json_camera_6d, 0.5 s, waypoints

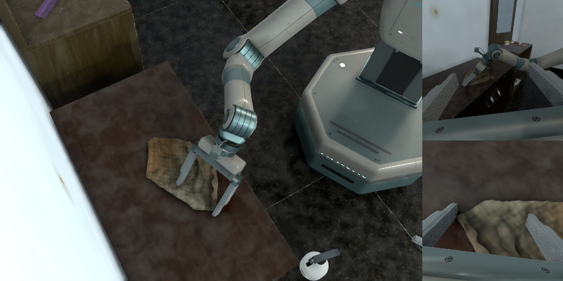R -35 153 1201, -41 78 47, -74 -59 31, 126. L 461 147 898, -85 -43 30, 50 -84 21, 128. Camera 1664, 1 -47 -88
{"right": {"position": [-0.035, 0.153, 1.201], "rotation": [-0.523, 0.222, -0.823, -0.745, -0.589, 0.315], "gripper": 0.126}, "left": {"position": [0.461, 0.147, 0.898], "rotation": [-0.156, -0.328, -0.932, 0.500, -0.840, 0.212], "gripper": 0.128}}

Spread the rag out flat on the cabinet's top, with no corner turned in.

{"right": {"position": [-0.027, 0.156, 1.189], "rotation": [-0.520, 0.227, -0.823, -0.745, -0.593, 0.307], "gripper": 0.126}, "left": {"position": [0.461, 0.146, 0.899], "rotation": [-0.156, -0.329, -0.931, 0.500, -0.840, 0.213], "gripper": 0.128}}
